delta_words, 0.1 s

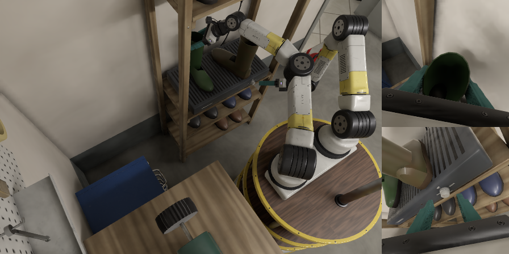R 461 1327 954, -74 56 37, 67 60 43, 50. L 49 1092 1035, -68 71 18, 26 0 97, 72. Camera 1397, 3 89 45, 100 -3 0

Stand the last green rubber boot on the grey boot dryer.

R right 0 tipaway 0 L left 7 down 4 away 1 tipaway 0 close 8
